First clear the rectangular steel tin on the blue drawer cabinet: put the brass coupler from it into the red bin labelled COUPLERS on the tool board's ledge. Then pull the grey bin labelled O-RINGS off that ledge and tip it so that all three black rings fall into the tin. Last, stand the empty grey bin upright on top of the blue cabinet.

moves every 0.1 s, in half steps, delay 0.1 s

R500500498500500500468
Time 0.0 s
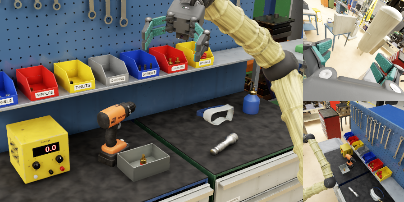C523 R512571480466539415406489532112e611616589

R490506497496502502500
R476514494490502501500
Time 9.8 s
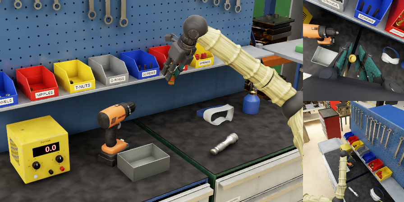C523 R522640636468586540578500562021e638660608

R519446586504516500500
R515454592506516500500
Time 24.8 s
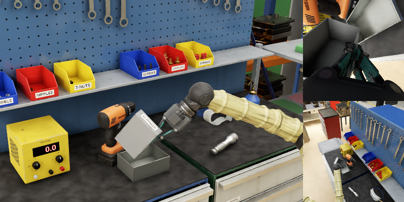C523 R507685582430570488568561460003e655693607

R504502504465508513500
R506498504465508511500
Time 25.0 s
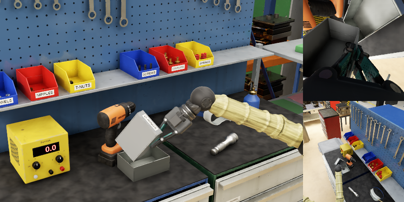C523 R507687583426565481564558450003e659698606

R505496506465508511500
R507496509463510513500
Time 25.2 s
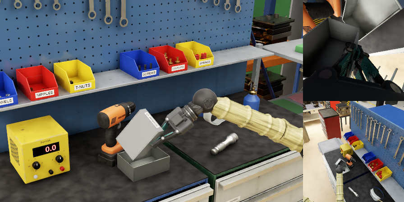C523 R508686583424560477561555443003e661702605

R507498511465510513500
R509500511465508511500
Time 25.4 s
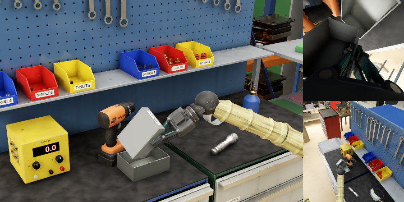C523 R508686584421554471557549433003e664707604

R509500511465508511500
R511502511465508513500
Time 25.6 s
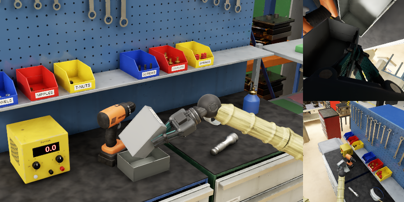C523 R509686586417544467551539423003e666711602

R513504511465508513500
R511506511465508511500
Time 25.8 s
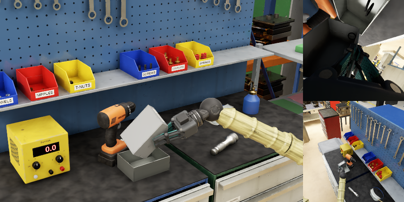C523 R511687588414535464547530417003e669717600

R511508509465508511500
R509508507467508511500
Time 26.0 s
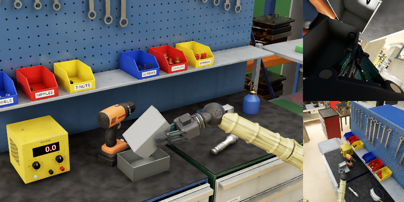C523 R512687589411527463543521412003e671722598

R510508505469508511500
R506506500475506508500
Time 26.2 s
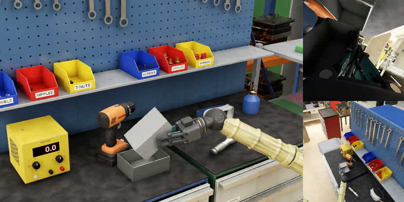C523 R513689590409518463540511409003e674727595

R504506498483504507500
R502502498492502503500
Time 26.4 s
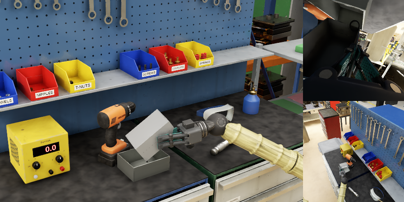C523 R514689591408512463538504407003e675732593

hold
hold
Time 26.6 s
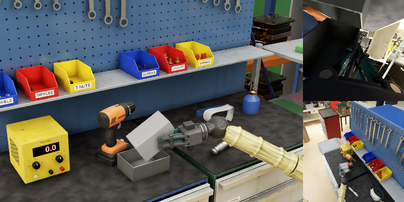C523 R514690591407509464536500407003e676733592

hold
hold
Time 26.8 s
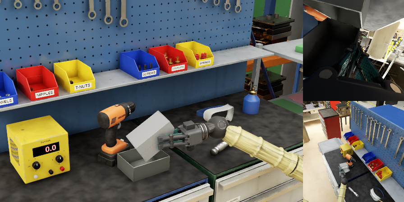C523 R514690591407508464536499407003e676733592

hold
R500500502
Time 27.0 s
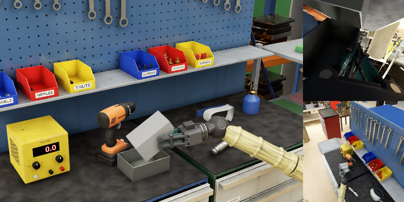C523 R514690591407509464536499407003e676733592

hold
hold
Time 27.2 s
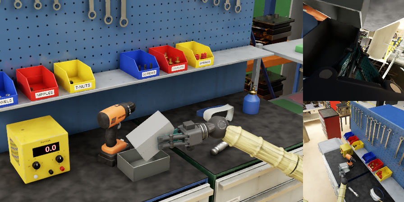C523 R514690591407509464536500407003e676734592

hold
hold
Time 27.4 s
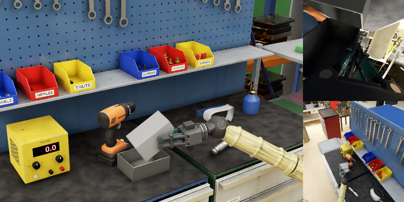C523 R514690591407508464536499407003e675734592

R501494492508498499500
R501490488516496495500
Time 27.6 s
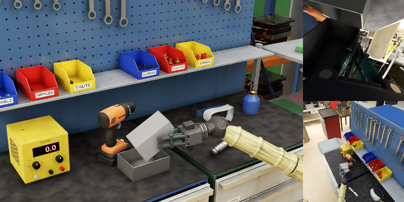C523 R514690591407508464536499407003e675734592

R501486484523496492500
R502482480529494490500
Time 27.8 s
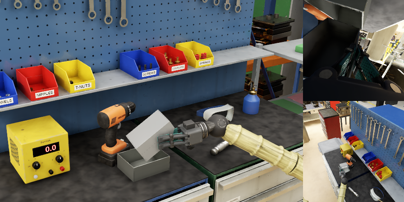C523 R514689591408512463538504407003e675731593

R500482478535492489500
R496484476537490489500
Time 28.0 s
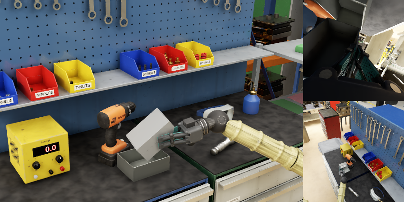C523 R514688589409517463539510408003e675727595

R492486473535490489500
R490486473535492489500
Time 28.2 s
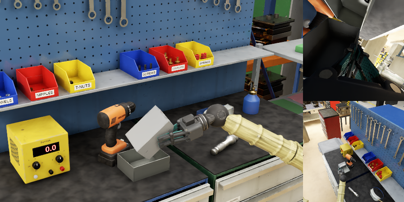C523 R514686587411526463543521412003e673722597

R488488473535492489500
R486492473535492489500
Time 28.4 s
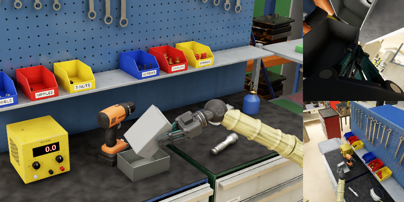C523 R513685584414537464548532418003e670716600

R484494475535492489500
R484496477537492489500
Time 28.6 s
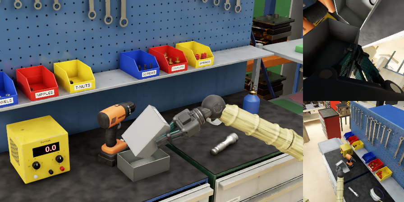C523 R512684581417545467552541425003e667710602

R484498477537492489500
R482500476535492489500
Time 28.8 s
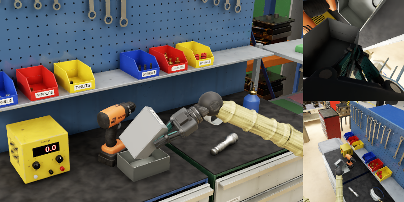C523 R510684578420553471556548433003e664705604

R480502478535492489500
R478502478535492489500
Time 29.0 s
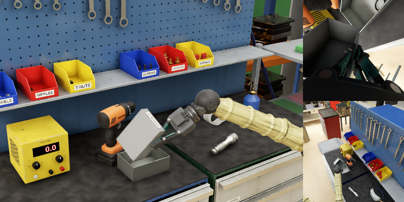C523 R508684576423560476560554441003e660699606

R478500478535492489500
R478498478535492489500
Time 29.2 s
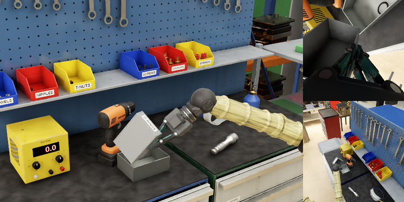C523 R505684574427566482564559451003e656693607

R476496480535492489500
R475494482535492489500
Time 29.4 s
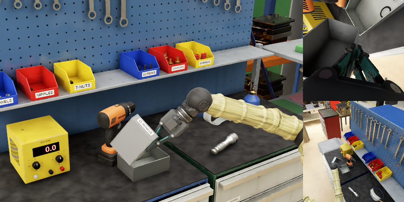C523 R503684572430571489569562461003e651687608

R475492484535492489500
R475494484537492489500
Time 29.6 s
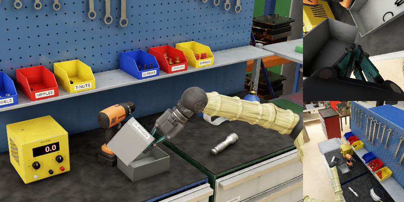C523 R500684570434575497572563471003e646680609

R473496486537492489500
R473498488535492489500
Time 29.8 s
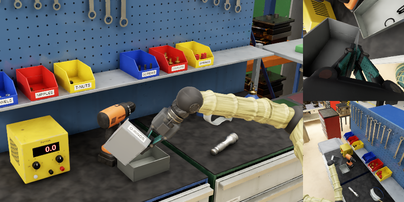C523 R497683569437578505576563483003e640673609

R473500490535492489500
R473504490535490489500
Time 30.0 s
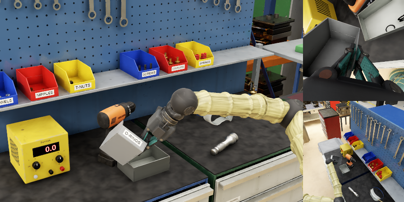C523 R494683568440579514579561493003e634667609

R473506492535490489500
R474508494535492491500
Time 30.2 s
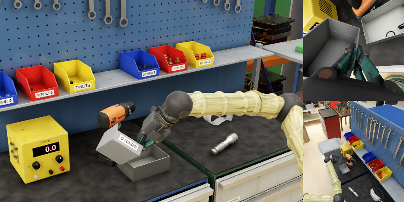C523 R491684567443579522582557504003e629661608

R474510496535492491500
R474514496537492489500
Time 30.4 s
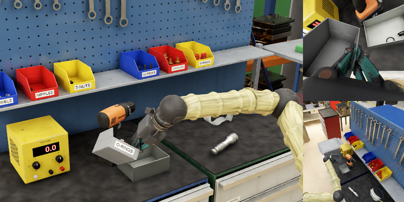C523 R489685566445579528583554512003e624656607

R474514496537492489500
R474518498535492489500
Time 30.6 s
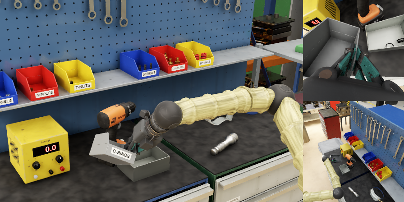C523 R486686566447576537585548522003e618652606

R476520500535492489500
R476522502535492491500
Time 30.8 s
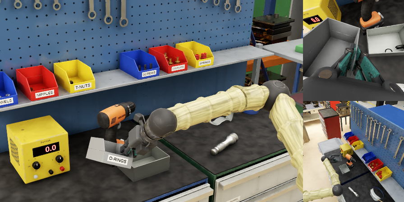C523 R483689566450572548586539533003e613648604

R476524502535492491500e455484486
R480526504535492489500
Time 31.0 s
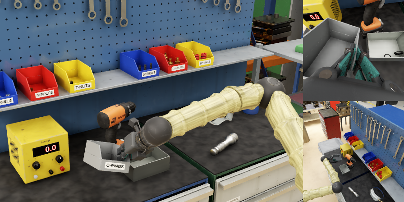C523 R480691567451567556586530540003e607644602

R479526506535490489500
R481528506535492489500
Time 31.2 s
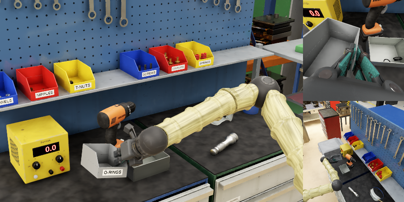C523 R477694567452561563586521546003e602643600

R484534505533492491500
R486538505527494492500
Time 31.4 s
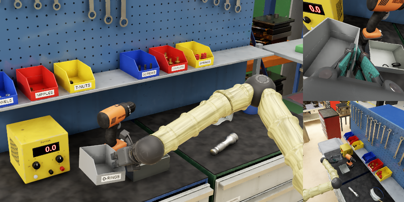C523 R475698568452555569585511551003e597641598

R492540503516496495500
R498536500
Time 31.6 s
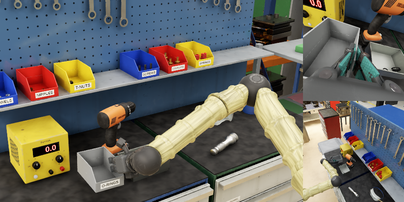C523 R474702569452548573584502554003e593640597

R502530498
R502526498500500500500
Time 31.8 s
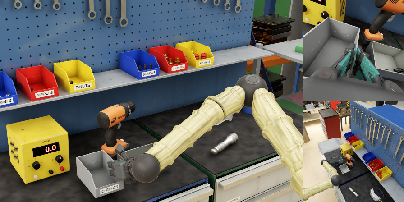C523 R473705569452547574584500555003e591641597

R500516498
hold
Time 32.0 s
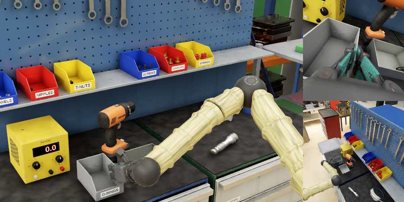C523 R473709569452547574584500555003e590642597

hold
hold
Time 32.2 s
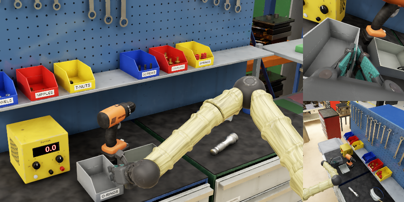C523 R473710569452547574584500555003e590642597

R500498498500500500539
hold
